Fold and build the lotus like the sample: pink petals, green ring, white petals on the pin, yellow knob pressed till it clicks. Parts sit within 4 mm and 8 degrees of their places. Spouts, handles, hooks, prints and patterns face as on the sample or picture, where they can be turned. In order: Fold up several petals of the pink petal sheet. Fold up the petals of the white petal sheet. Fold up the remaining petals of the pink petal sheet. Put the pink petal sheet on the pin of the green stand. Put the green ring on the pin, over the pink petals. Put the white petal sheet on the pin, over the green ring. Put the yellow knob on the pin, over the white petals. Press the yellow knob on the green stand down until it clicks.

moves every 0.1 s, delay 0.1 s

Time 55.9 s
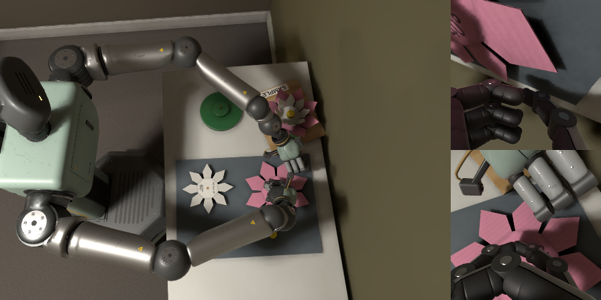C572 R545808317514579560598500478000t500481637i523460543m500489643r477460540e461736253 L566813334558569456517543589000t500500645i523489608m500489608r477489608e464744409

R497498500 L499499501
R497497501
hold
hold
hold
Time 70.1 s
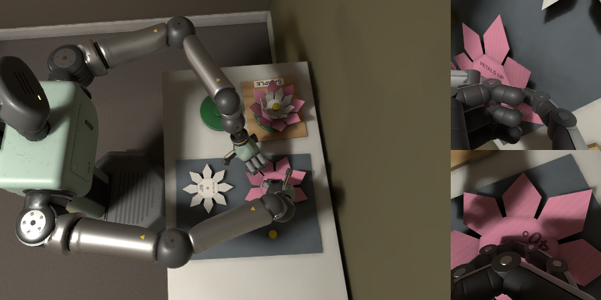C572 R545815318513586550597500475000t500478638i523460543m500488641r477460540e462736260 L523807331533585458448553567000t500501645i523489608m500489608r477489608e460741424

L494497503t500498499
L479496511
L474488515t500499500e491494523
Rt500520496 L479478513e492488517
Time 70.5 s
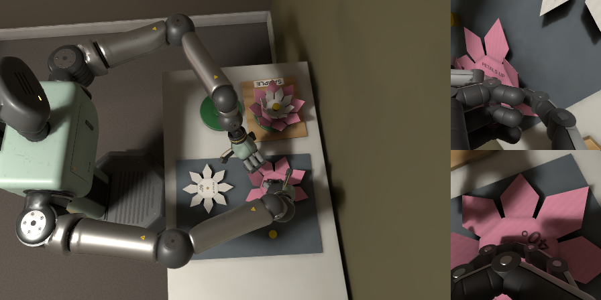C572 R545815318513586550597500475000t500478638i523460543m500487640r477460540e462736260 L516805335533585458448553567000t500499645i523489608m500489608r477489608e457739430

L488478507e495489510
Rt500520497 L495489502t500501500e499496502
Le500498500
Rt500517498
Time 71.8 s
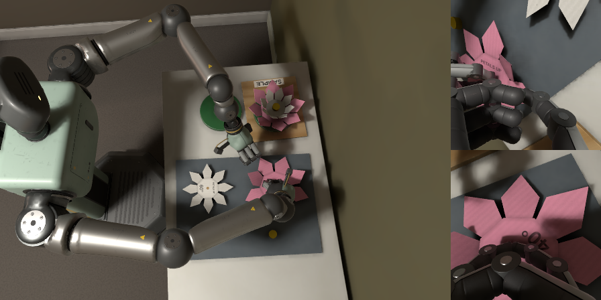C572 R545815318513586550597500475000t500478638i523460543m500487640r477460540e462736260 L517804341530585456453553571000t500500645i523489608m500489608r477489608e455739435

Rt500519497 L520524521500510500500
Rt500520497 L515517515500508500500
L509511509500505500500
Rt500517498
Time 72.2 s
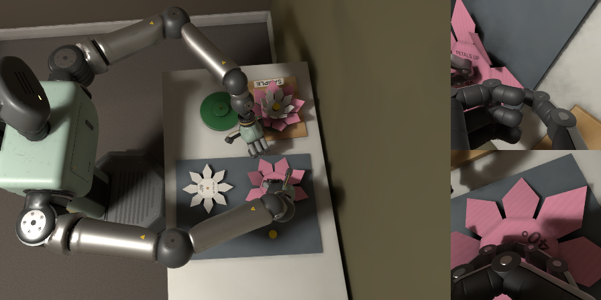C572 R545815318513586550597500475000t500478638i523460543m500487640r477460540e462736260 L525814349523585452463553576000t500500645i523489608m500489608r477489608e455743435

Rt500518497 L500501501
hold
Rt500520496
Rt500519497
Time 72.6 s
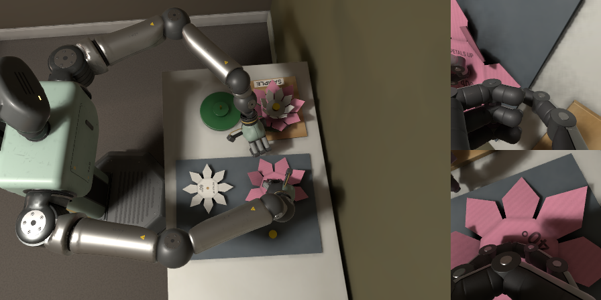C572 R545815318513586550597500475000t500478638i523460543m500487640r477460540e462736260 L525814349523585452463553576000t500500645i523489608m500489608r477489608e455743435

Rt500520497 L500500499
L501503498
Rt500517498 L502506496501501500500
Rt500518497 L503504493
L504500490
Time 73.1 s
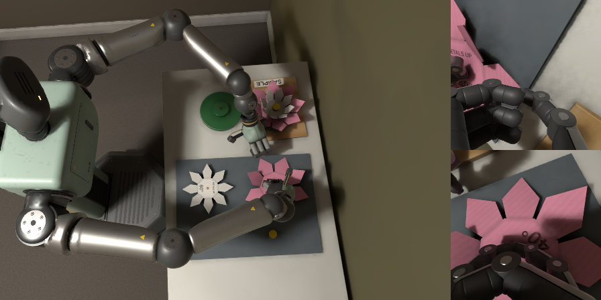C572 R545815318513586550597500475000t500478638i523460543m500487640r477460540e462736260 L526816348522585452464553577000t500500645i523489608m500489608r477489608e456743432

Rt500520496 L504499488
Rt500520497 L505497488
L505491488
L506485488
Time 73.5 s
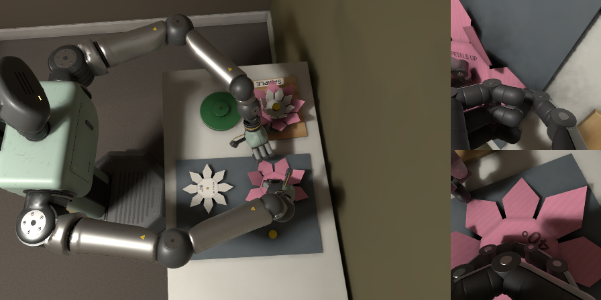C572 R545815318513586550597500475000t500478638i523460543m500487640r477460540e462736260 L528815344522585452464553577000t500500645i523489608m500489608r477489608e458743428

Rt500517498 L507481484
L507481483
Rt500518497 L504488489
L499494499
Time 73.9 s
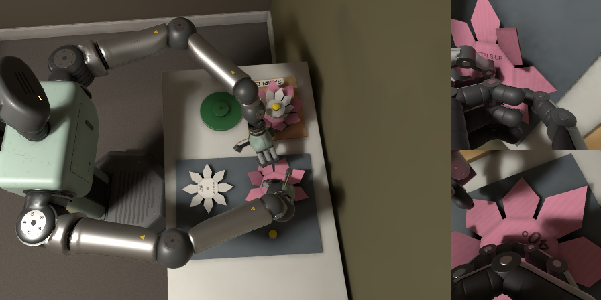C572 R545815318513586550597500475000t500477638i523460543m500487640r477460540e462736260 L531808337522585452464553577000t500500645i523489608m500489608r477489608e461739422

Rt500520496 L492496515e495496514
L487492527
Rt500520497 L487482526
L491475517
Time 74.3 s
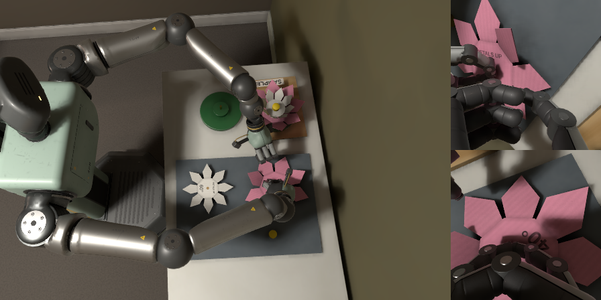C572 R545815318513586550597500475000t500478638i523460543m500487640r477460540e462736260 L527804346523585452464553577000t500500645i523489608m500489608r477489608e457737431

L495483507500500500500
Rt500517498
Rt500518497
hold
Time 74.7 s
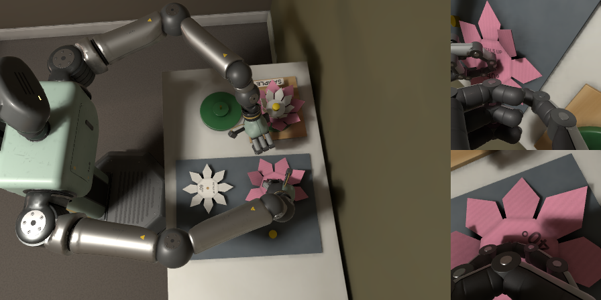C572 R545815318513586550597500475000t500477638i523460543m500487640r477460540e462736260 L526800347523585452464553577000t500500645i523489608m500489608r477489608e456735433

Rt500520496 L500500500
Rt500520497 L503502501501500499500
L508505501501500498500
L515510501502500496500
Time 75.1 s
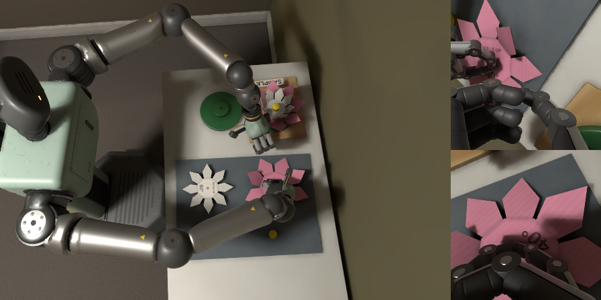C572 R545815318513586550597500475000t500478638i523460543m500487640r477460540e462736260 L529801348524585453465553577000t500500645i523489608m500489608r477489608e456735432

L523514502502500494500
Rt500517498 L530519503503500493500
L532522504504500492500
Rt500518497 L530519504504500492500
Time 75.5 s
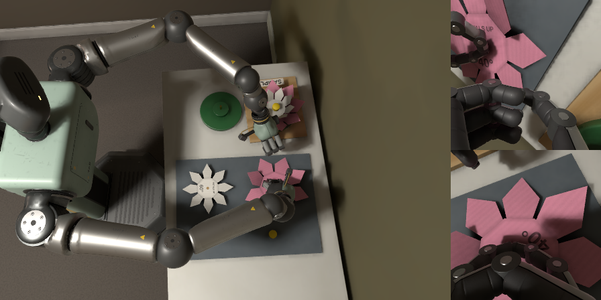C572 R545815318513586550597500475000t500477638i523460543m500487640r477460540e462736260 L542810350533584457471552580000t500500645i523489608m500489608r477489608e459739426

L525515504503500493500
L517510502502500495500
Rt500520496 L510506501501500496500e502501493
hold
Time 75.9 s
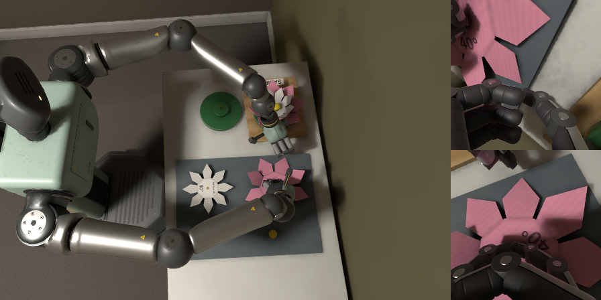C572 R545815318513586550597500475000t500477638i523460543m500487640r477460540e462736260 L549814351538583459474552582000t500500645i523489608m500489608r477489608e460741422

Rt500520497
hold
hold
Rt500517498 L500504497
L500507495501499500500
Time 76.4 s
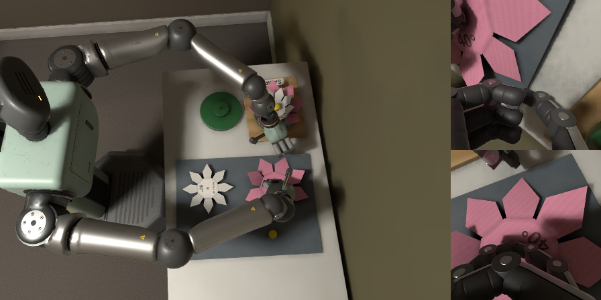C572 R545815318513586550597500475000t500478638i523460543m500487640r477460540e462736260 L549814350538583459475552581000t500500645i523489608m500489608r477489608e461741422

Rt500518497 L500506492
L500501489
Rt500520496 L500499487
L499497487
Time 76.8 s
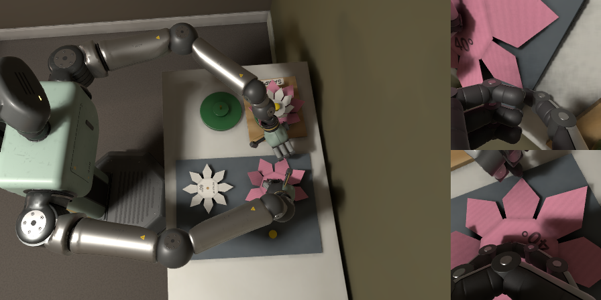C572 R545815318513586550597500475000t500477638i523460543m500487640r477460540e462736260 L550816347539583460474551582000t500500645i523489608m500489608r477489608e462742418

Rt500520497 L497493488
L496487489
L493482486
Rt500517498 L492480483
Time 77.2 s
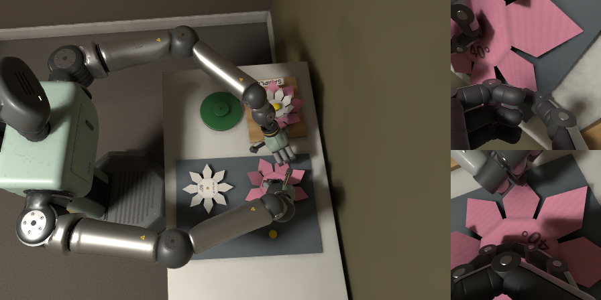C572 R545815318513586550597500475000t500478638i523460543m500487640r477460540e462736260 L548811341539583460474551582000t500500645i523489608m500489608r477489608e462740416

L494487488
Rt500518497 L498494498
L505496514
L511492527
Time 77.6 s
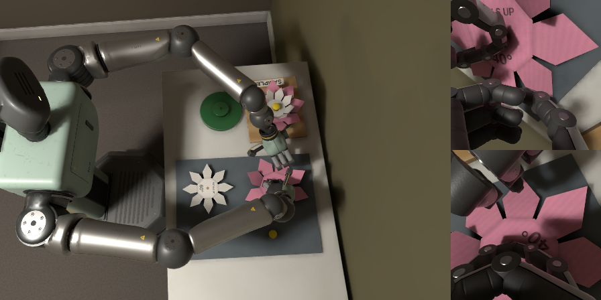C572 R545815318513586550597500475000t500477638i523460543m500487640r477460540e462736260 L548807340539583460474551582000t500500645i523489608m500489608r477489608e462738416

Rt500520496 L511482527
L507475519
Rt500520497 L503482509
L500493502
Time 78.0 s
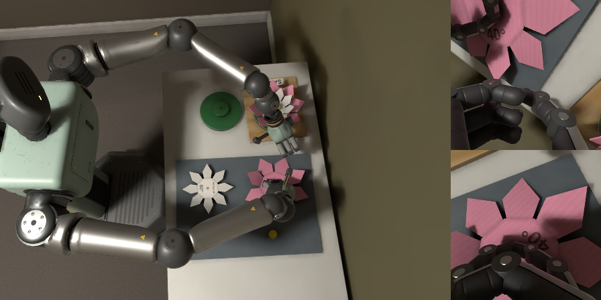C572 R545815318513586550597500475000t500478638i523460543m500487640r477460540e462736260 L551800348539583460474552582000t500500645i523489608m500489608r477489608e461734419

hold
Rt500517498
L500500499
Rt500518497 L504503498500502499500
